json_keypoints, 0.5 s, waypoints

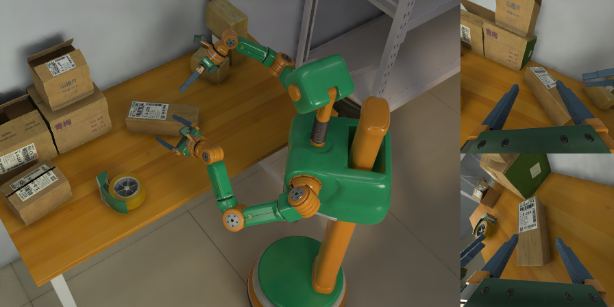R 513 -282 143, 61 35 -71, -7 -87 -49, 80. L 530 -75 140, 76 -58 -29, -45 -79 42, 80. Camera 170 1090 1513, 8 -62 -78, -99 -16 3
{"right": {"points": [440.1, -324.5, 228.7, 516.7, -239.1, 167.6, 509.3, -325.9, 118.6]}, "left": {"points": [439.2, -5.4, 174.8, 507.8, -115.0, 160.6, 552.7, -35.9, 119.0]}}

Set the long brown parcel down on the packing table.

{"right": {"points": [512.6, -310.1, 210.1, 591.9, -221.6, 157.4, 580.7, -302.4, 99.6]}, "left": {"points": [458.7, -99.7, 161.1, 526.7, -209.0, 142.5, 569.2, -129.4, 99.4]}}
